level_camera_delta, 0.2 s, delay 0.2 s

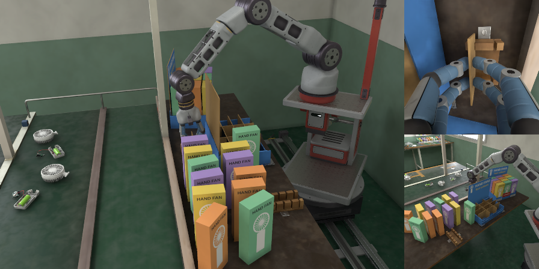R -64 769 1386, 12 99 2, -98 12 -16, 0, tips 18 -7 146, 18 8 147, -18 8 146, -18 -7 146. Base. Camera 834, -2 47 88, 100 4 0

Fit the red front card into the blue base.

R500491500500500500501t500514493i500481490m500481490r500517491
